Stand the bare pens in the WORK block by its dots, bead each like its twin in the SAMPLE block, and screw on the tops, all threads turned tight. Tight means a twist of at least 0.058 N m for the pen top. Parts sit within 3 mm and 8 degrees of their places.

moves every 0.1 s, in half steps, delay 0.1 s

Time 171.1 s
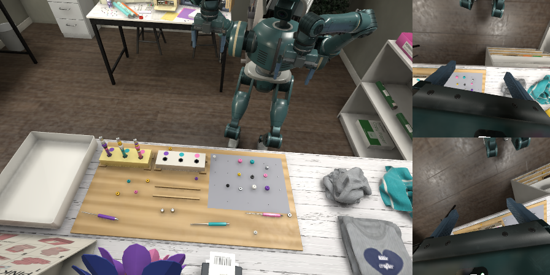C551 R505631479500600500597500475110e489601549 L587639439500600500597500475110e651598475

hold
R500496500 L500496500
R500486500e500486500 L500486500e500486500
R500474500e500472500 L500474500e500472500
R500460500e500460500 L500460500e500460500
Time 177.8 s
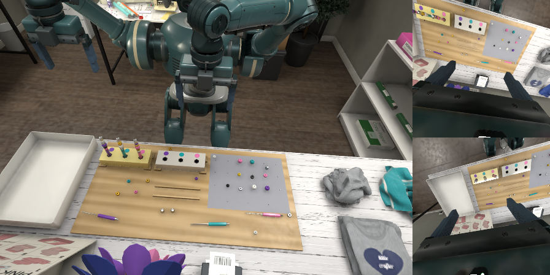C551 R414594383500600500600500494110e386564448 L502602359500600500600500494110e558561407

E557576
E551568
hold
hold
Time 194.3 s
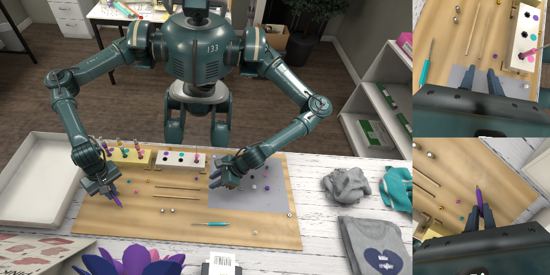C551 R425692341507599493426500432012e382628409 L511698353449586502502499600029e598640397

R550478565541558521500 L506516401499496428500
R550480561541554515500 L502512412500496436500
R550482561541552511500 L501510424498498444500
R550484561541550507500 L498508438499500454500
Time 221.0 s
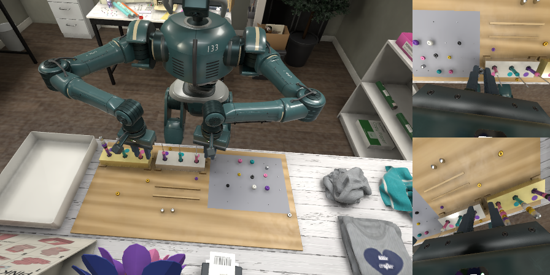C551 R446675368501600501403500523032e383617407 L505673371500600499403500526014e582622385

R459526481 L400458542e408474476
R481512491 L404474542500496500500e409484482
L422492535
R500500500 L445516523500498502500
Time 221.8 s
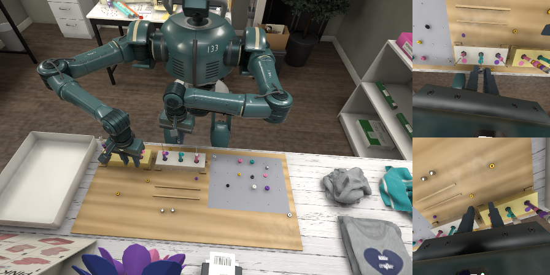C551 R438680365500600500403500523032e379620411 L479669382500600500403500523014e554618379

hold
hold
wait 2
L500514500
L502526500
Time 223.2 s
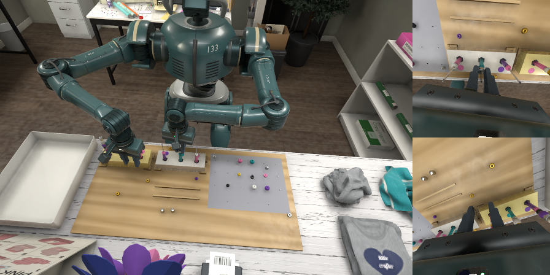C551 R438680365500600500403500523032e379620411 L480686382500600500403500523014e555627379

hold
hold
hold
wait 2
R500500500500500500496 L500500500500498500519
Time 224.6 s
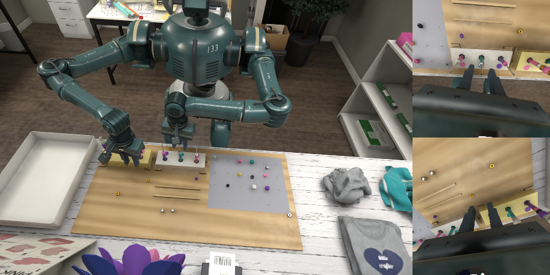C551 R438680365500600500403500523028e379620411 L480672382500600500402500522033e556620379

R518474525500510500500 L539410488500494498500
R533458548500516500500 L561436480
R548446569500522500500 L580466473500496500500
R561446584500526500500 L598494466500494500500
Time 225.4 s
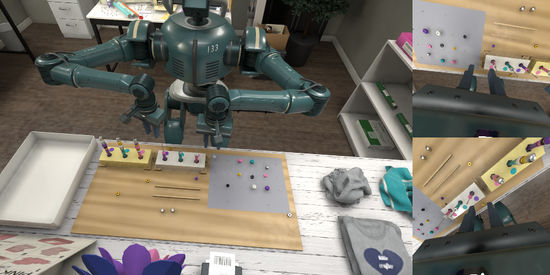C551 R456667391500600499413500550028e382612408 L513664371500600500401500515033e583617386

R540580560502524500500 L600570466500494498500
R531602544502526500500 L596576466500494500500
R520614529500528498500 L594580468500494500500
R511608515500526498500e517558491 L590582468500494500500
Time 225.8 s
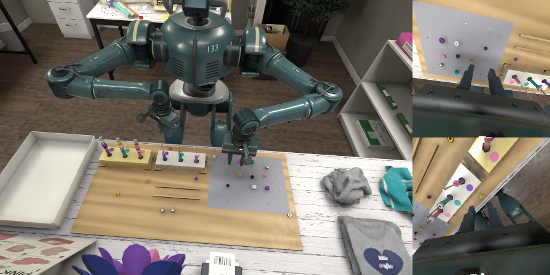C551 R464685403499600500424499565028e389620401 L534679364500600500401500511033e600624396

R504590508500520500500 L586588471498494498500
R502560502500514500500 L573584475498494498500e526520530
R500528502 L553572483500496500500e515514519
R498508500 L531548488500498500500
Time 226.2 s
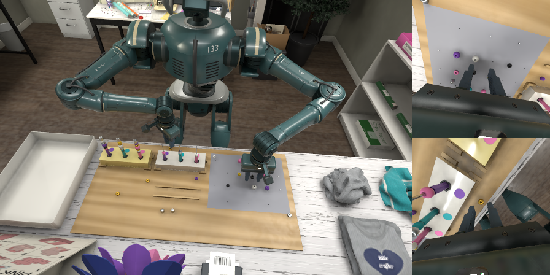C551 R465701404500600500433500574028e392630400 L551697359500600500400500506033e608630405

L514524495
L502506498
hold
hold
hold
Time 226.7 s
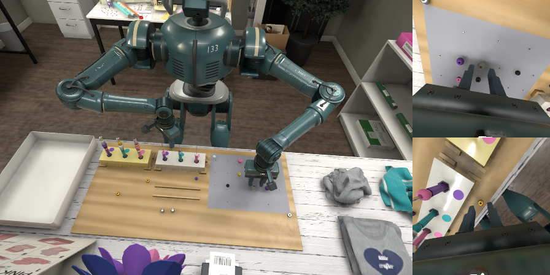C551 R465702404500600500433500574028e392631400 L554701358501600500400501506033e609631406

hold
L500500500
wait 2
R502518500
R502534500
R502538500500502500500
R500530500
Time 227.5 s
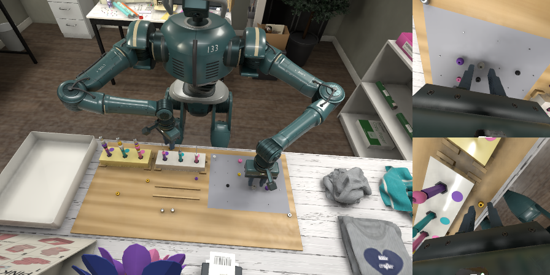C551 R465705404500600500433500574028e392633400 L554701358501600500400501506033e609631406

R500516500
hold
R500500500
hold
R500500500500500500483
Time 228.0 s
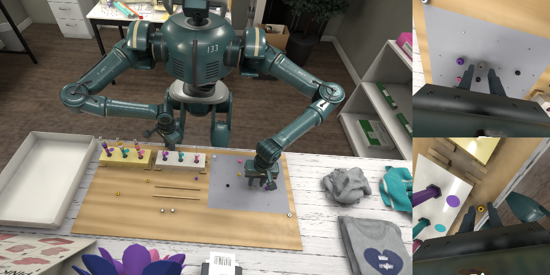C551 R465709404500600500434500575028e393636401 L554701358501600500400501506033e609631406

hold
hold
hold
R500496500500498500500
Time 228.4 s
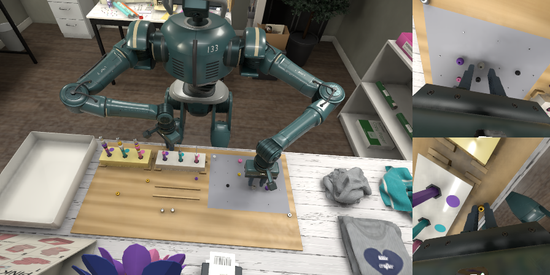C551 R465709404500600500434500575014e393636401 L554701358501600500400501506033e609631406

R500474500500496500495
R502446498500490500500
R510416493500480500500e503448490
R517394487500472500500e509432485
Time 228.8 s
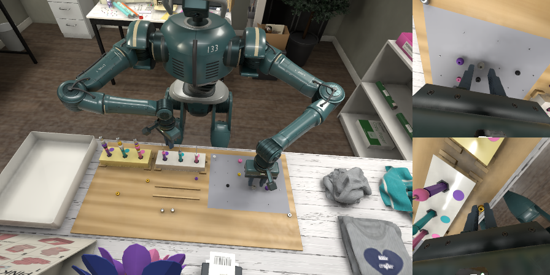C551 R466702404500600500430500571014e392633400 L554701358501600500400501506033e609631406

R533388478500466500500e525428478
R546394469500464500500
R561404456500464500500
R573418447500466500500
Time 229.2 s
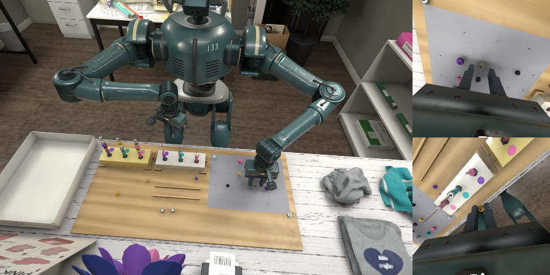C551 R473679399500600500414500552014e397618396 L554701358501600500400501506033e609631406

R584438439500466500500
R586460438500468500500
R573486449500472500500
R552508463498480498500
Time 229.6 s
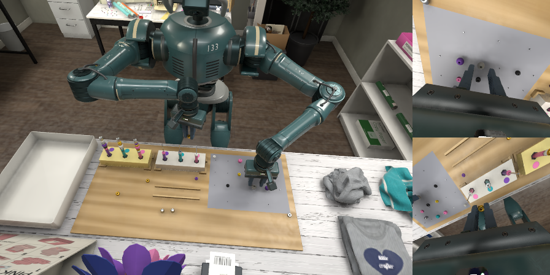C551 R491667386500600501405500530014e413612389 L554701358501600500400501506033e609631406

R525516480498490498500
hold
hold
R500502500
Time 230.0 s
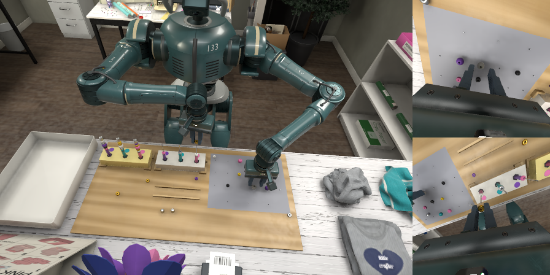C551 R495669383500600500403500523014e420613388 L554701358501600500400501506033e609631406

hold
hold
hold
R500512498 L500518502
R498526494 L502536502500500502500
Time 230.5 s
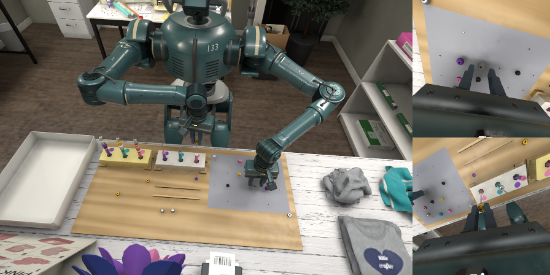C551 R495669383500600500403500523014e420613387 L554701358501600500400501506033e609631406

R498530496500498500500 L502540500
R500528498 L500532500
R500536500 L498518500
R500544500
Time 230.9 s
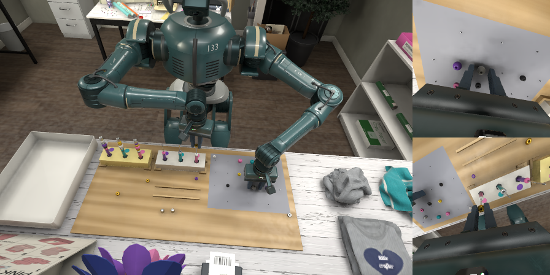C551 R495674382500600500403500522014e420616387 L554709358500600500400500506033e608633406

R500548500 L500500500
R500546500
R500530500
hold
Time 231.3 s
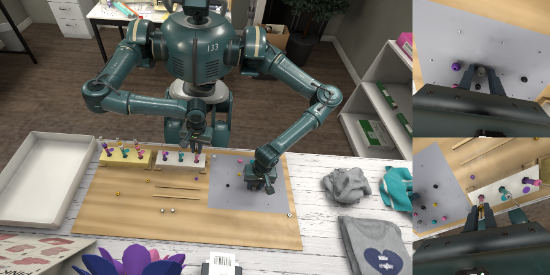C551 R495684382500600500403500523014e421621387 L554709358500600500400500506033e608634406

R500502500
hold
hold
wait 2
R500500500500500500514 L500500500500500500482
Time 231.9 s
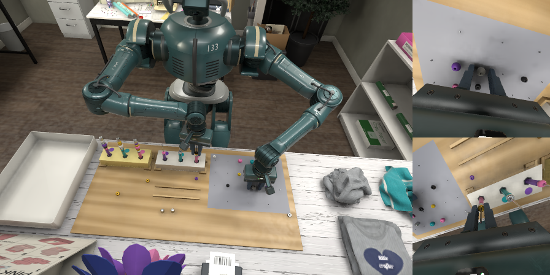C551 R495686382500600500403501523014e421622387 L554709358500600500400500506033e608634406

hold
hold
hold
hold
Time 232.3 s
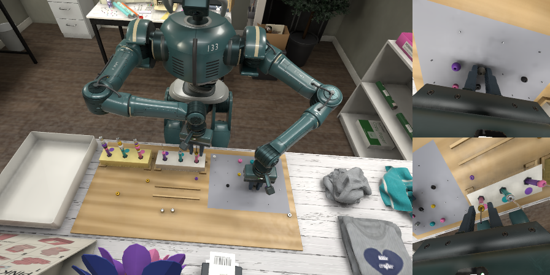C551 R495686382500600500403501523028e421622387 L554709358500600500400500506018e608634406

hold
R500486500 L500500500500500500495
R500464500
R500434498 L498490500
R496408496500502500500 L496472502
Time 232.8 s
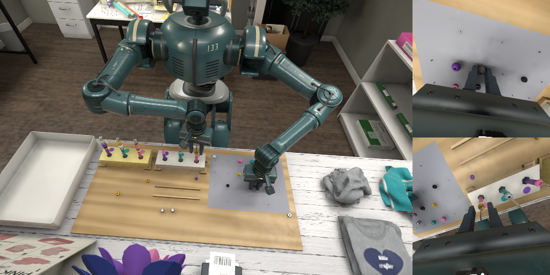C551 R495682382501600500403501523028e420620387 L554709358500600500400500506018e608634406

R485400491 L480452507
R469410486500502500500 L455442517
R450430477 L429434522
R432454470500502502500 L414432527
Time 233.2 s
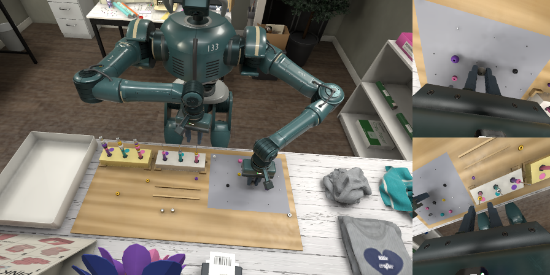C551 R491661380501600499403501524028e414609389 L547699360500600500400500506018e606631403

R416482463500504502500 L408432532
R403506458 L406434532
R397528454502502500500 L404438534
R399542454500502500500 L404440532
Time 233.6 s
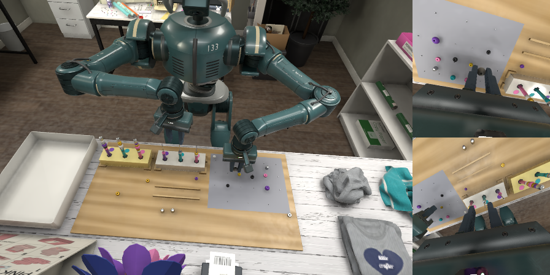C551 R472659372500600500403500526028e399611396 L528685366500600500400500506018e596627393

R403552456500504500500 L402442532e425470451
R405558458e446526535 L400446534e415470451
R407564460500502502500 L398448534
R411564461498502502500 L398452532500500500500
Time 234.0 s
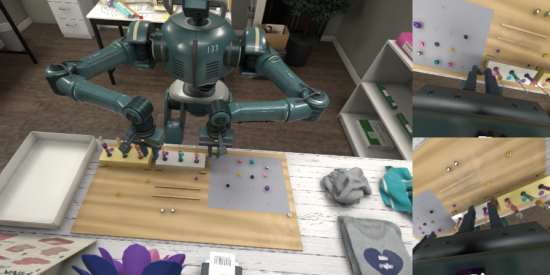C551 R454669364501600500404501527028e389616402 L509674373500600500400500506018e583623386

R416572463 L400462534
R415574461500504500500 L400472534
R420578463 L416490529
R422582467 L441512520
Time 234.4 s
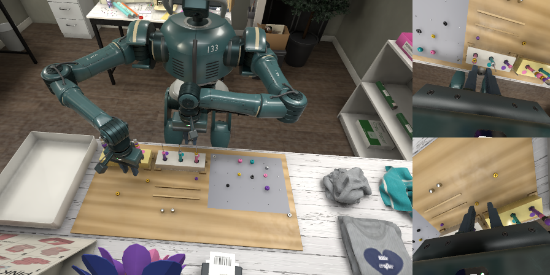C551 R436683356500600500404500529028e382622407 L488666380500600500400500506018e562618379

R436576472498502500500 L471522510
R455564479 L490516503
R473544488500502502500 L498506500
R490522495
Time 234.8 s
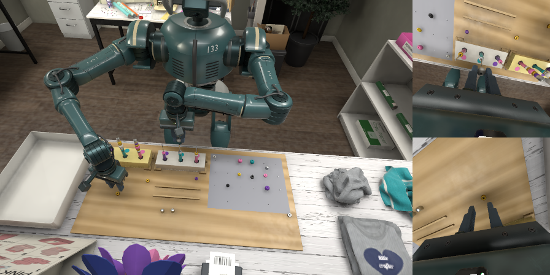C551 R422699349501600500405501531028e380629410 L480668383500600500400500506018e554619379

R498506498
hold
hold
hold
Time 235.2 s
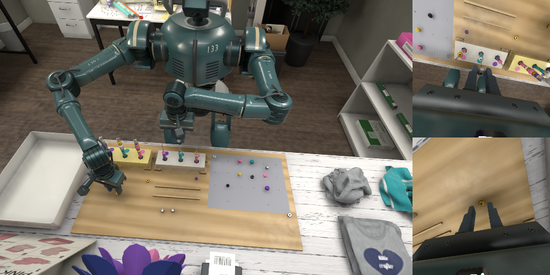C551 R421702349500600500405500531028e381630410 L480668383500600500400500506018e554619379

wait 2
R502516502 L500514498
R502532504500500498500 L500528498
R500538502 L500530498
R500530500 L500526500
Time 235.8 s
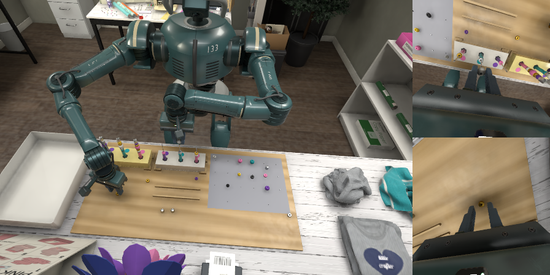C551 R421705349500600500405500531028e381631410 L479671382500600500400500506018e554621379

R500516500 L500530500
R500506500 L500536500
L500542500
L500542500
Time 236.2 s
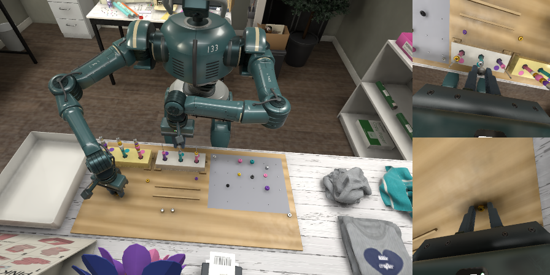C551 R421709349501600500405500531028e382633410 L480679382500600500400500506018e555626379

L500526500
L500510500
L500502500
hold
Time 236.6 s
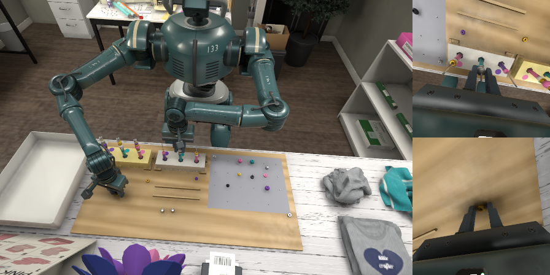C551 R421709349501600500405500531028e382633410 L480684382500600500400500506018e555627379

hold
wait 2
R500500500500500500482 L500500500500500500514
hold
hold
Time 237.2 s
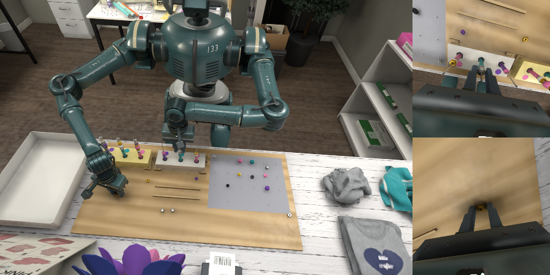C551 R421709349501600500405500531023e382633410 L480684382500600500400500506024e555627379

hold
R502488502 L500488500
R506468504500500500496e496480500 L500464500
R521448511 L504438500
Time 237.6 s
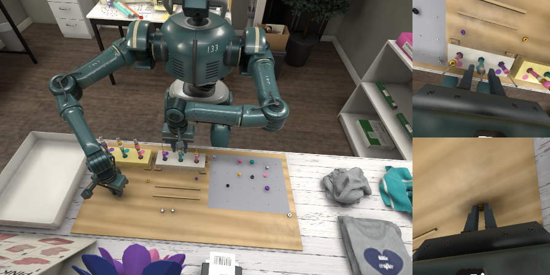C551 R421708349500600500405500531014e381633410 L480683382500600500400500506032e555627379

R544434525500498500500 L512418499
R567426538 L528420502
R577424545500496500500 L548442505
R585426549 L572472505
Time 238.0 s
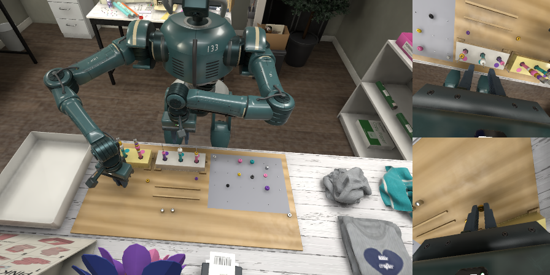C551 R430695354501600500405501530014e380627410 L482668382500600500400500506032e557619379

R587428551502496500500 L595498508
R589432553502496500500 L605524511
R592434554500496500500e538464468 L607542511
R594438554500496500500 L603554510502500498500
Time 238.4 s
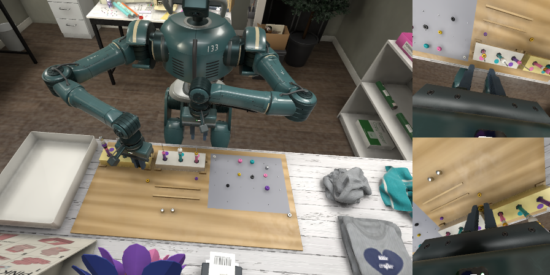C551 R448680365500600500404500527014e384622405 L500666384499600499400499506032e575619383

R594442554 L597562510
R596452556502498500500 L595568510
R592466554502496500500 L593572508e586526567
R575486543 L587576509e578520569
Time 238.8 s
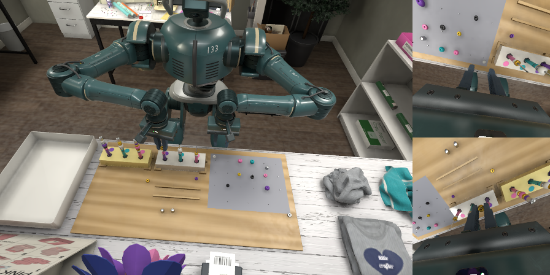C551 R467668377500600500403500525014e396615398 L522679386500600500400500506032e596627393

R552510531 L581580509500500500500
R529522516500498498500 L566576506
R510516505 L546564503
L528546502
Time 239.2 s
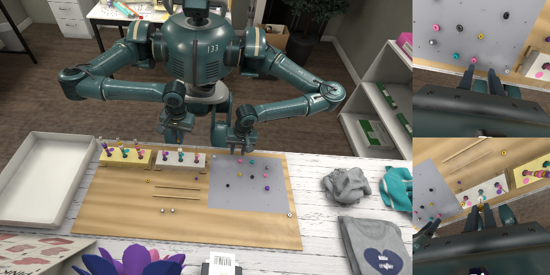C551 R479668384500600500403500523014e405614393 L539695388500600500400500506032e610631408

R498502500 L512522501
L502506500
hold
hold
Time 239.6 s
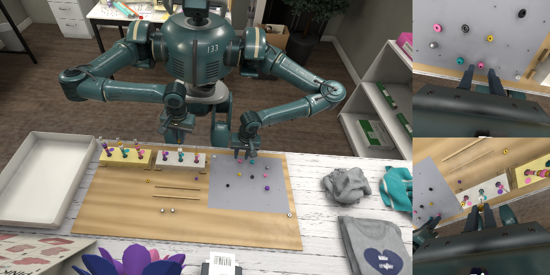C551 R480669384500600500403500523014e405614393 L542701388500600500400500506032e613633411

hold
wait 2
R498514498 L502518500
R498526496 L502534498
R498530496 L502540500500500502500
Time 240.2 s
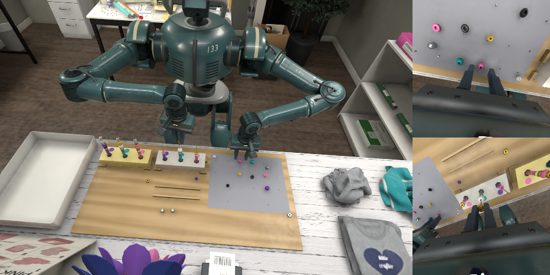C551 R479672383500600500403500523014e405616393 L543705388501600500400501506032e612635411

R500524498 L500530500
R500528500 L500518500
R500532500
R500524498
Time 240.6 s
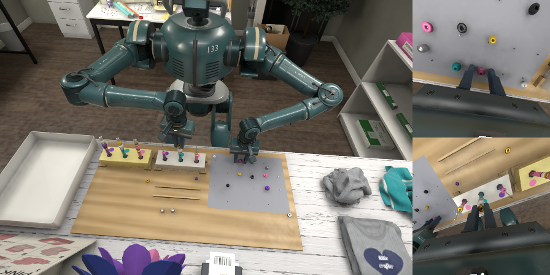C551 R479678383500600500403500523014e405619392 L543710388500600500400500506032e612636411

hold
R500502500
hold
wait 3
R500500500500500500515 L500500500500500500483
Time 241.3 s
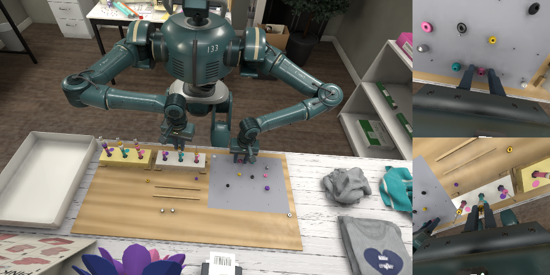C551 R479679383500600500403500523014e405620392 L543709388500600500400500506032e612636411

hold
hold
hold
L500500500500500500495
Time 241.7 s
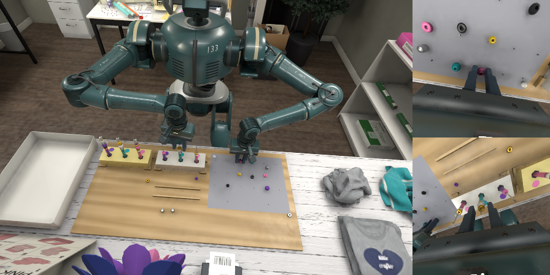C551 R479679383500600500403500523029e405620392 L543709388500600500400500506018e612636411

hold
R500486500 L498486500
R498460498 L496460500
R494436494500502500500 L480432497
R483426491500504500500 L451412493e467468454
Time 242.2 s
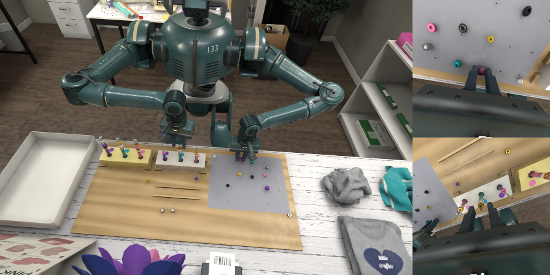C551 R479672383500600500403500524029e404616393 L541702388499600500400499506018e612634410

R469440482 L427406489
R452474471500502500500 L415410487500500498500
R439514462500504502500 L405416486
R429552458500504502500 L401422486
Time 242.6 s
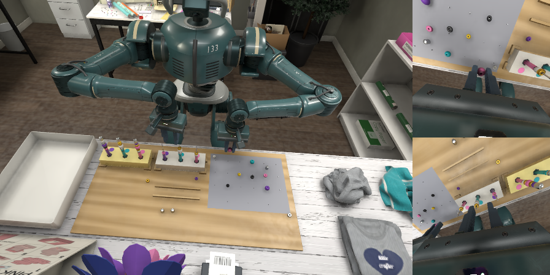C551 R471664378500600500403500526029e399613395 L526684386500600500400500506018e603629399

R425578457500504500500 L397428486
R427592458500504500500 L395436487
R435600462500504500500 L405452486500500500500
R442604466500504500500 L425476489
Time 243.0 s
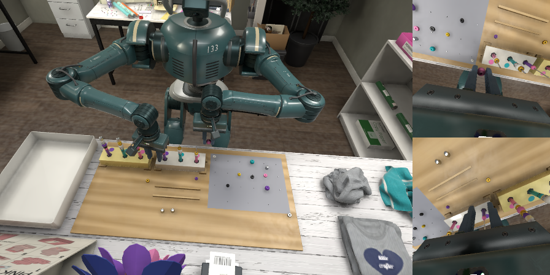C551 R455684368500600500404500529029e388623402 L502669383501600500400501506018e577621383

R452594473500504500500e485534515 L453494493
R467578482498504500500 L478502497
R483554489
R494526494
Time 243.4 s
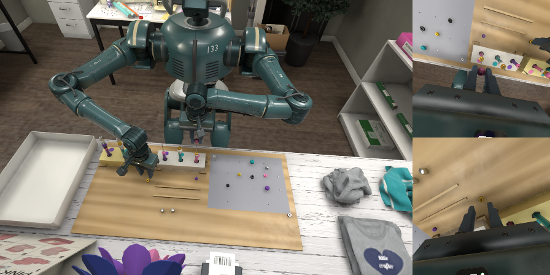C551 R447701364500600500405500532029e386630405 L496668382500600500400500506018e570621381

R500506498
hold
hold
R500500500
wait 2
R500518500 L500514498
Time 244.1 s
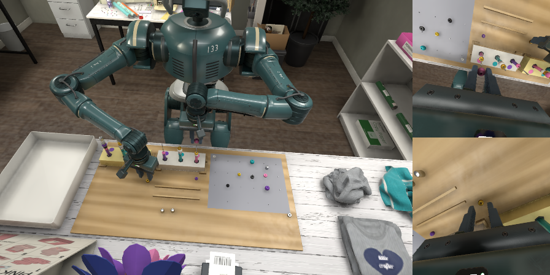C551 R447702364500600500405500531029e386630405 L496668382500600500400500506018e570621381

R502534500502500502500 L500528496
R502538500 L500532498
R502530500500500500500 L500526500
R500516500 L500528500
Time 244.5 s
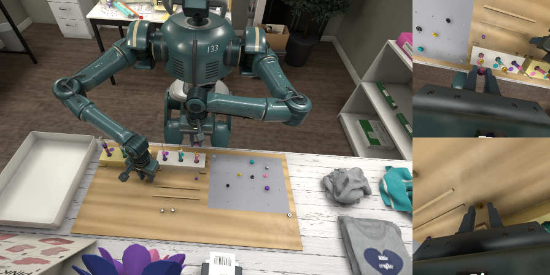C551 R447707364499600501405499532029e388633404 L496673381500600500400500506018e570623381

R498506500 L500534500
L500542500
R500500500 L500542498
L500528500
